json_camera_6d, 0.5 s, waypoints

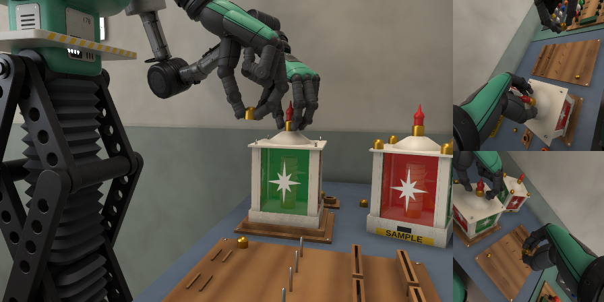R 31 -56 484, -1 99 12, 100 1 3, 8, tips 14 35 124, 23 58 125, 6 58 125, -10 43 55, -22 42 51. L 117 -54 678, 1 99 13, -54 -10 84, 32, tips 15 -23 125, 24 -70 126, 7 -70 125, -10 -40 66, -22 -39 59. Base. Camera 1028, 0 -99 -13
{"right": {"position": [0.031, -0.056, 0.484], "rotation": [-0.029, -0.122, 0.992, 1.000, 0.009, 0.030], "gripper": 0.008, "thumb": [0.014, 0.035, 0.124], "index": [0.023, 0.058, 0.125], "middle": [0.006, 0.058, 0.125], "ring": [-0.010, 0.043, 0.055], "little": [-0.022, 0.042, 0.051]}, "left": {"position": [0.117, -0.054, 0.678], "rotation": [-0.844, 0.078, -0.531, -0.536, -0.101, 0.838], "gripper": 0.032, "thumb": [0.015, -0.023, 0.125], "index": [0.024, -0.070, 0.126], "middle": [0.007, -0.070, 0.125], "ring": [-0.010, -0.040, 0.066], "little": [-0.022, -0.039, 0.059]}, "base": [0.000, 0.000, 0.000]}

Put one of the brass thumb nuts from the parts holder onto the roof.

{"right": {"position": [0.046, -0.056, 0.493], "rotation": [-0.355, -0.122, 0.927, 0.935, -0.032, 0.354], "gripper": 0.000, "thumb": [0.015, 0.048, 0.119], "index": [0.022, 0.051, 0.123], "middle": [0.006, 0.051, 0.123], "ring": [-0.010, 0.044, 0.055], "little": [-0.021, 0.042, 0.051]}, "left": {"position": [0.117, -0.071, 0.676], "rotation": [-0.844, 0.078, -0.531, -0.536, -0.101, 0.838], "gripper": 0.034, "thumb": [0.015, -0.022, 0.125], "index": [0.023, -0.071, 0.126], "middle": [0.007, -0.072, 0.125], "ring": [-0.010, -0.040, 0.065], "little": [-0.021, -0.039, 0.059]}, "base": [0.000, 0.000, 0.000]}
